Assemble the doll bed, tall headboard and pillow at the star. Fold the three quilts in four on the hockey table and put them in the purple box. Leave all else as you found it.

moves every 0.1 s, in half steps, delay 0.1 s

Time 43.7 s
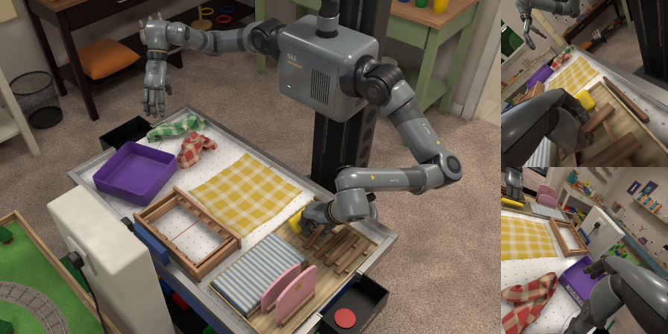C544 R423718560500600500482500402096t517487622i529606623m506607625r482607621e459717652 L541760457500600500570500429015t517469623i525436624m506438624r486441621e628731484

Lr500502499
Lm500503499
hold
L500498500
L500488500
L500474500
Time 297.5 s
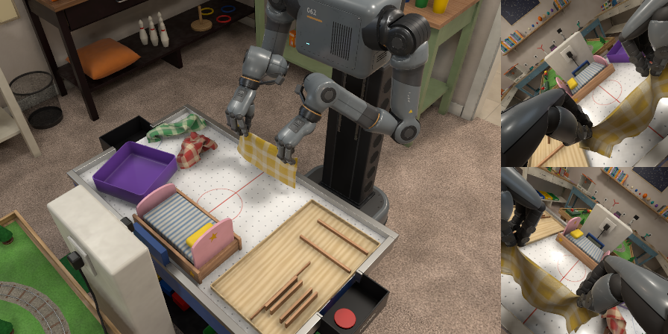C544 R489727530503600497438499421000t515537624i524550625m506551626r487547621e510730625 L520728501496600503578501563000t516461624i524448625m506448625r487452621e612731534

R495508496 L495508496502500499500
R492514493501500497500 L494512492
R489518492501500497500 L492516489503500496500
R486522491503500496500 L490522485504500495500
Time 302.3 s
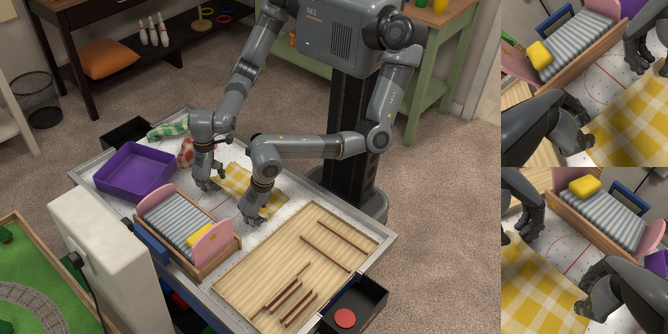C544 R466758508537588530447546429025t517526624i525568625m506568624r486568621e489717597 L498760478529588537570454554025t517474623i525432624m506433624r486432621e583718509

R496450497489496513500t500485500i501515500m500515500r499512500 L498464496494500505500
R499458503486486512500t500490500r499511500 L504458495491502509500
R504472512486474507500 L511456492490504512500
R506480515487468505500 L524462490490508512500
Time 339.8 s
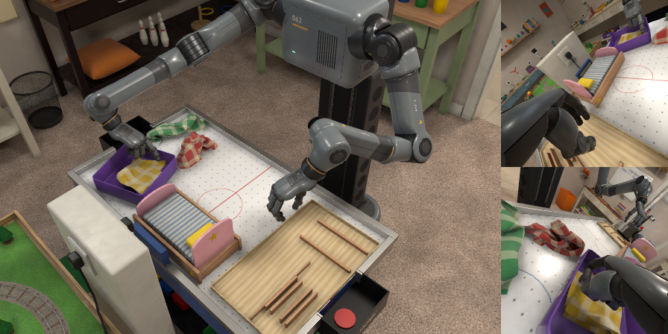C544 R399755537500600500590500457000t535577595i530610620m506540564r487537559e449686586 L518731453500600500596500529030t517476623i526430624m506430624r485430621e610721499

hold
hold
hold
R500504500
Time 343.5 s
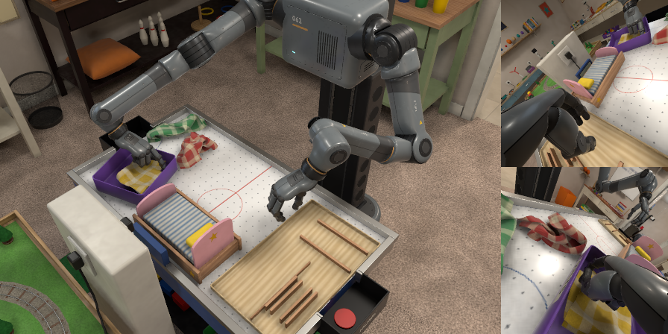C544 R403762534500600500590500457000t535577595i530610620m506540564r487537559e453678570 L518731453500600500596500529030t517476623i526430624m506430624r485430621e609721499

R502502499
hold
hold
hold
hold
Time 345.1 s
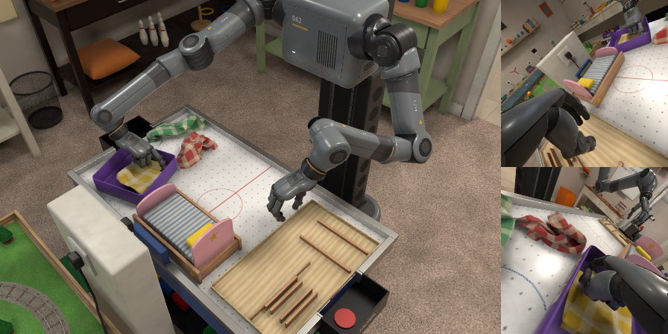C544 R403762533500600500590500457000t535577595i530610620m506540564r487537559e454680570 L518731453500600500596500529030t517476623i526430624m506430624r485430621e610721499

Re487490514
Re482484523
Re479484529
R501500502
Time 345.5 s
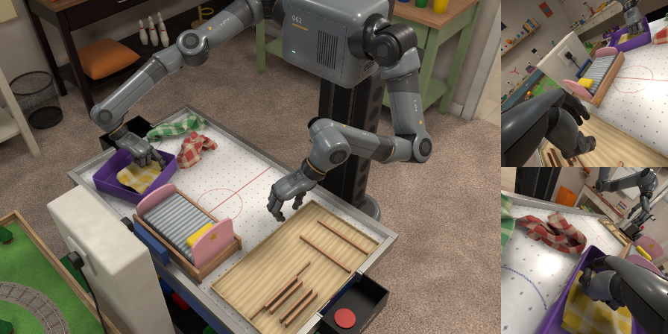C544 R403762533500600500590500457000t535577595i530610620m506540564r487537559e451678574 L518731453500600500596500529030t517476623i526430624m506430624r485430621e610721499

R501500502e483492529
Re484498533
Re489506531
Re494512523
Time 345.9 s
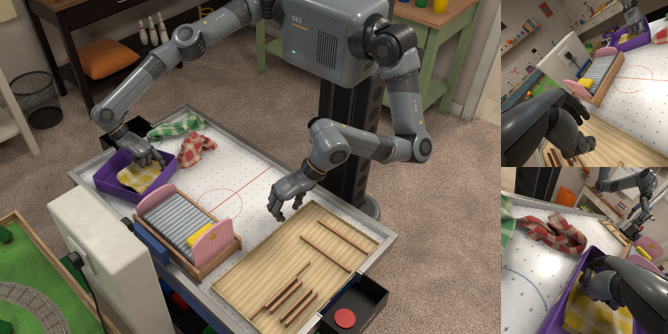C544 R404762534500600500590500457000t535577595i530610620m506540564r487537559e447677581 L518731453500600500596500529030t517476623i526430624m506430624r485430621e610721499

Re496516522
Re499518519
Re501520515
R499498498e506522512
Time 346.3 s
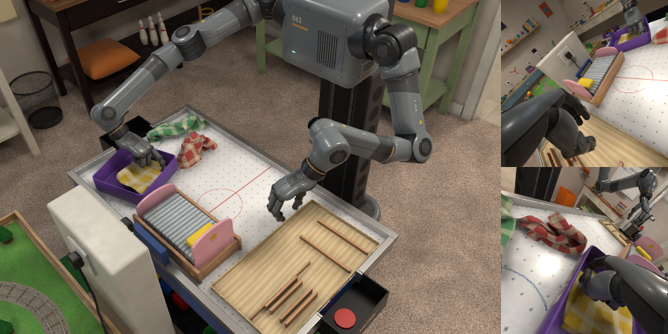C544 R403762534500600500590500457000t535577595i530610620m506540564r487537559e446679585 L518731453500600500596500529030t517476623i526430624m506430624r485430621e610721499

Re507522510
R500498500501500502500
R499496503503500505500e498512526
R497492504505500509500
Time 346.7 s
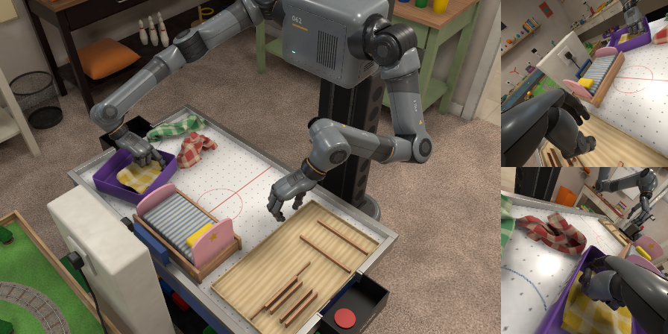C544 R403761534499600501590501457000t535577595i530610620m506540564r487537559e447684587 L518731453500600500596500529030t517476623i526430624m506430624r485430621e610721499

R496490505506500511500
R494486505505500513500
R497482506507500517500
R497482508509500518500
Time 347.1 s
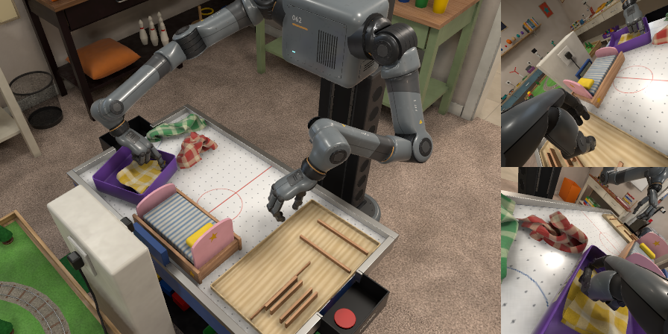C544 R402759535490599504590511457000t535577595i530610620m506540564r487537559e445684595 L518731453500600500596500529030t517476623i526430624m506430624r485430621e610721499

R497482506508500516500
R496492505506500511500
R496500505504500507500
R496506505
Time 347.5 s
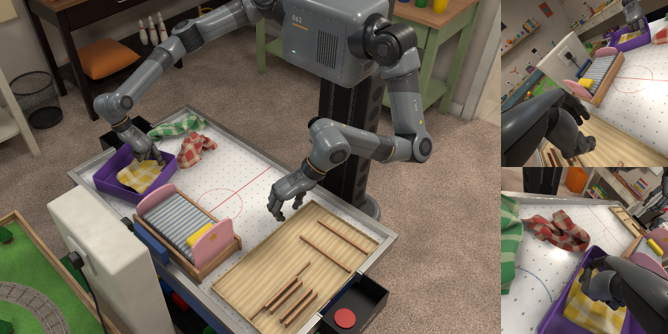C544 R401756536480597510588523458000t535577595i530610620m506540564r487537559e444683602 L518731453500600500596500529030t517476623i526430624m506430624r485430621e610721499

R497508504
hold
hold
hold
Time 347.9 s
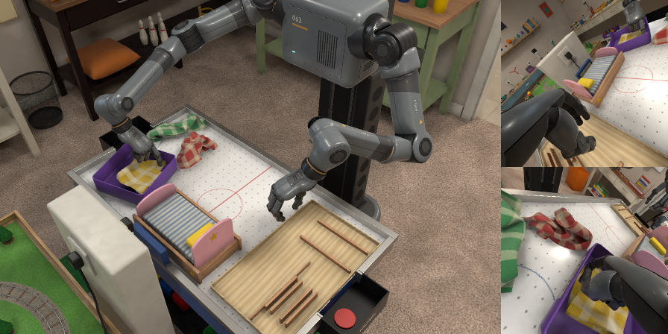C544 R400757537479597510588524458000t535577595i530610620m506540564r487537559e444683602 L518731453500600500596500529030t517476623i526430624m506430624r485430621e610721499

hold
R498500501
R498502501
R500504500
R500504500
R500504500
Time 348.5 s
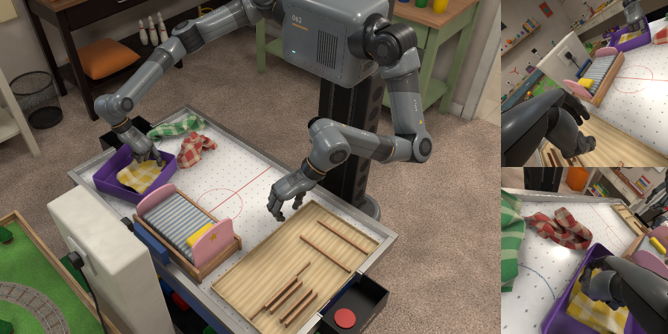C544 R400758537479597510588524458000t535577595i530610620m506540564r487537559e444683601 L518731453500600500596500529030t517476623i526430624m506430624r485430621e610721499

R500506500
R502506499
R502506499
R500500500
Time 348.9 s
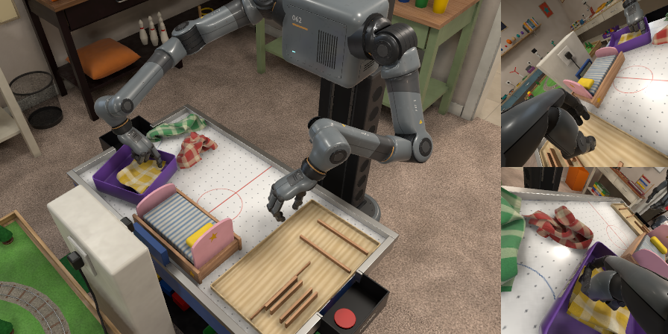C544 R400759537479597510588524458000t535577595i530610620m506540564r487537559e444684601 L518731453500600500596500529030t517476623i526430624m506430624r485430621e610721499

hold
hold
hold
hold
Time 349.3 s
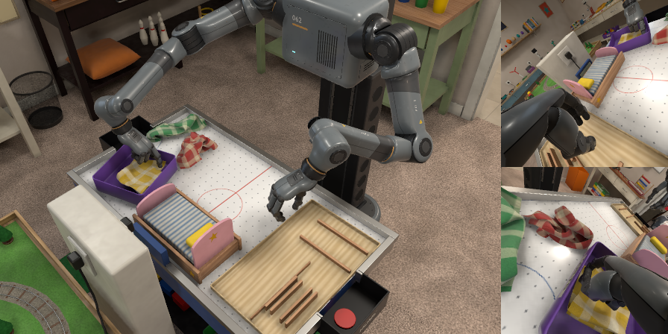C544 R400759537479597510588523458000t535577595i530610620m506540564r487537559e444684601 L518731453500600500596500529030t517476623i526430624m506430624r485430621e610721499

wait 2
Ri500499501
hold
R504502495
R507502492
R509502491
R509502491i500500499
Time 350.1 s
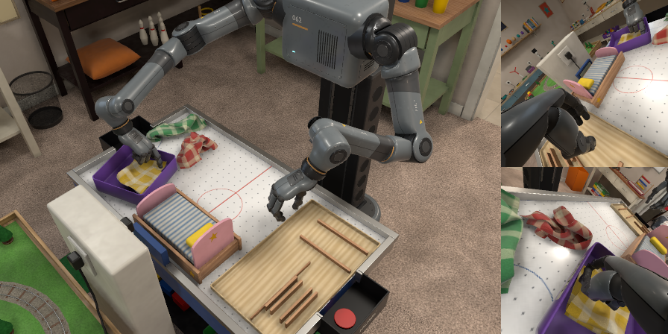C544 R401759536479597510588523458000t535577595i529609621m506540564r487537559e444684601 L518731453500600500596500529030t517476623i526430624m506430624r485430621e610721499

R509502491501500502500i500501499
R507502492
R507502492
R507502492
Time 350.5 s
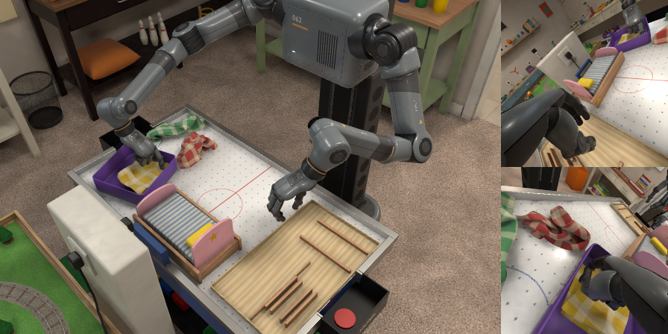C544 R402759534478597510588524458000t535577595i529609621m506540564r487537559e444684601 L518731453500600500596500529030t517476623i526430624m506430624r485430621e610721499

R506500495
Ri500501499
R500502500
Ri500501500
Ri500501500
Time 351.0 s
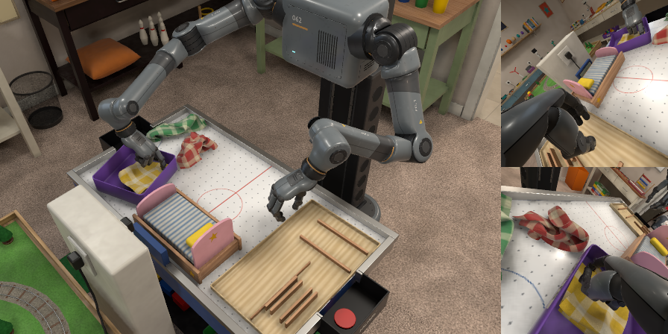C544 R403759533478597510588524458000t535577595i530610620m506540564r487537559e445684601 L518731453500600500596500529030t517476623i526430624m506430624r485430621e610721499

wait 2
R499492498
R497482499
R497470499
R499462498i500500501
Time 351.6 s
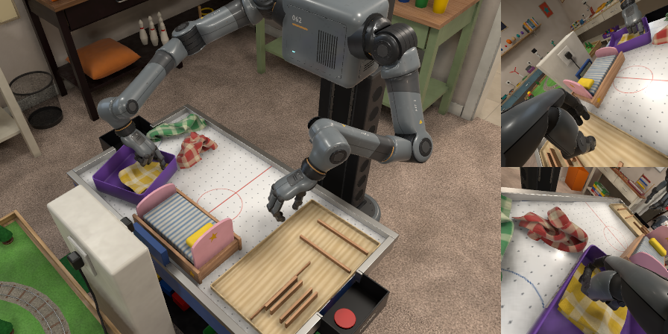C544 R403757533478597510588524458000t535577595i530611620m506540564r487537559e444684601 L518731453500600500596500529030t517476623i526430624m506430624r485430621e610721499

R497450499497502495500
R496442502494504489500i500499500
R495438503492508484500i500499500
R494440505490510480500
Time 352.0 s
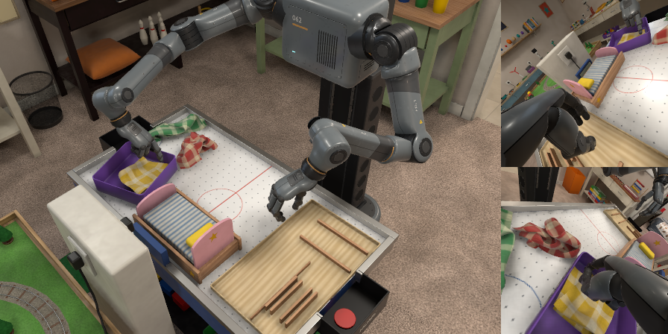C544 R403747533482598509588520457000t535577595i530611621m506540564r487537559e443680603 L518731453500600500596500529030t517476623i526430624m506430624r485430621e610721499

R495448507490510480500
R497456506491508482500
R497468504494506488500
R496478502495504491500
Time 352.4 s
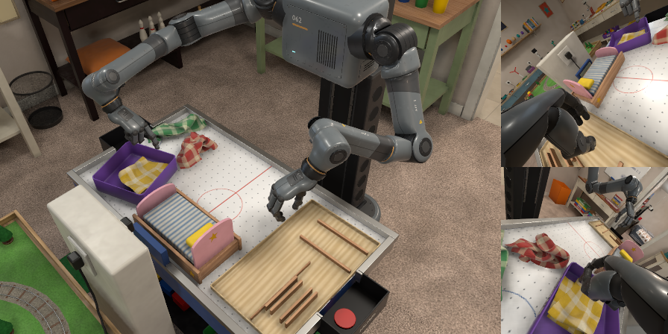C544 R402736534496600502586505450000t535577595i530610621m506540564r487537559e442677604 L518731453500600500596500529030t517476623i526430624m506430624r485430621e610721499

R498488501
hold
hold
hold
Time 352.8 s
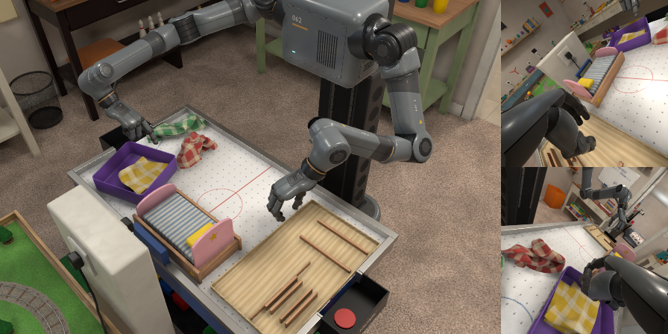C544 R402733534500600500586500448000t535577595i530610621m506540564r487537559e442677604 L518731453500600500596500529030t517476623i526430624m506430624r485430621e610721499

Rt500498502
Rt499484516i500498501m500500502r500500501
Rt494458528i500497502m500501505r500501503
Rt489432528i500496503m500502507r500501504
Rt485426513m500501506r500501504
Rt487450501m500503506r500502504
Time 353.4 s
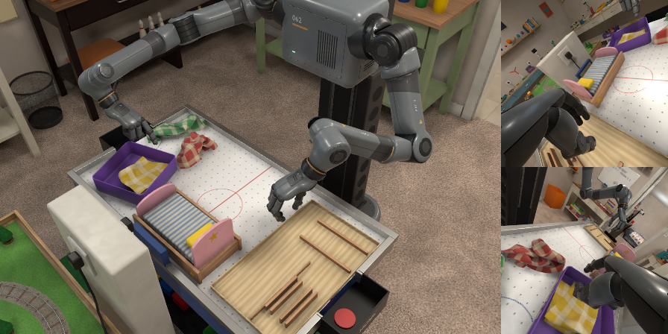C544 R402733534500600500586500448017t531541622i529608622m506541569r487538562e442677604 L518731453500600500596500529030t517476623i526430624m506430624r485430621e610721499

Rt491472495i500498501m500502504r500502504
hold
hold
R502500499500504500500t499503501i500498501
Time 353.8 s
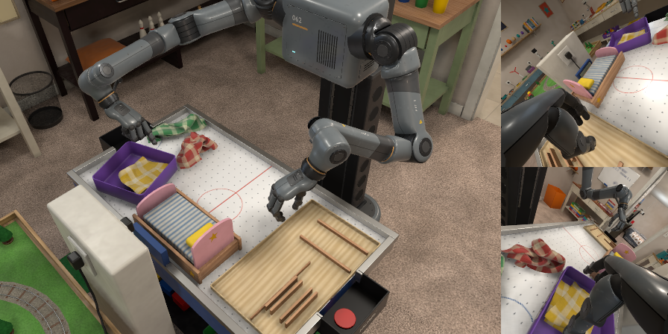C544 R402733534500600500586500448069t518489623i529605624m506544575r487540566e442677604 L518731453500600500596500529030t517476623i526430624m506430624r485430621e610721499

R503500496499510498500t499509501i499493501
R503502496501514497500t500510501i499489501
R503502494501520497500t500511500i499488500e498498514
R504502491503526496500t500511500i499489500
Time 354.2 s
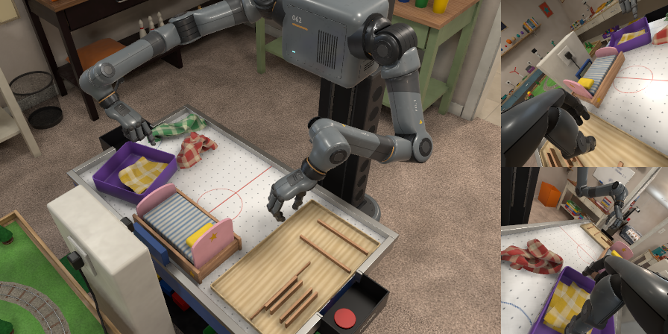C544 R403733533501600500582499443058t517496624i528598625m506544575r487540567e442677606 L518731453500600500596500529030t517476623i526430624m506430624r485430621e610721499

R506502490503528496500t500513500i499488500
R508502489502530495500t500514500i499488500
R508502489502532495500t500513500i499488500
R506504490502532495500t500511500i499488500
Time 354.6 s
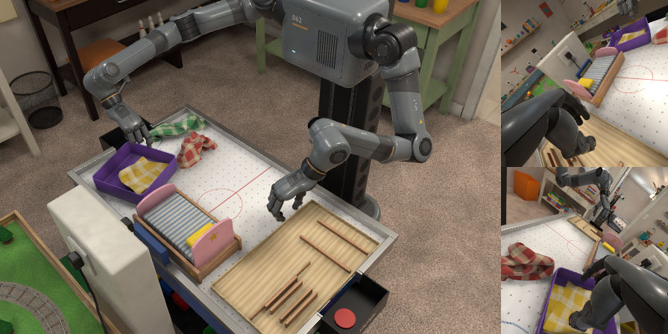C544 R404733531505600502567498425033t517512624i527581625m506544575r487540567e442678611 L518731453500600500596500529030t517476623i526430624m506430624r485430621e610721499

R508504489501530497500t500508500i499488500
R508502489501530497500t500507500i500495500
R506502490503530496500t500499500
R506504490502530495500t500504499i499492498m500500499r500500499
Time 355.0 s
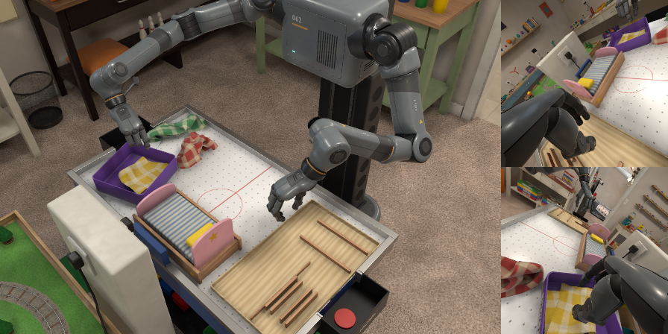C544 R406734529507600502550498413018t517522624i526569625m506544575r487540567e442679615 L518731453500600500596500529030t517476623i526430624m506430624r485430621e610721499

R508502489502530495500t500501500i500497500m500500501r500500501e500494522
R508502489502530495500t500504499i500496499m500500499r500500499
R507502487503532496500t501513497i499490497m500500498r500500498
R506504490503532496500t500501500i500500501m500500499r500501500
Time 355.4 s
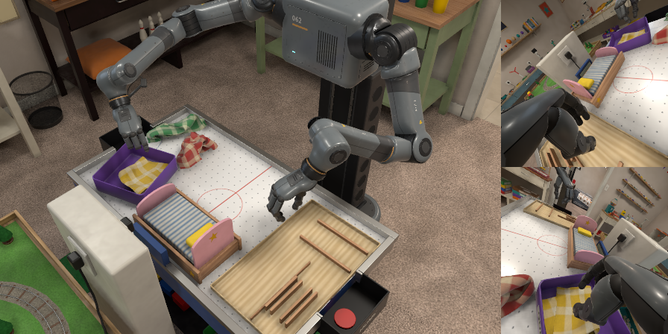C544 R407735526512599501529498404014t517524623i525566624m506544575r487540567e443678620 L518731453500600500596500529030t517476623i526430624m506430624r485430621e610721499

R506502490501530497500t500506499i499495499m500500499r500500499
R508504489502530495500t499495502i500507502m500500502r500500501
R508504489502530495500
R506502490503530496500r500500501
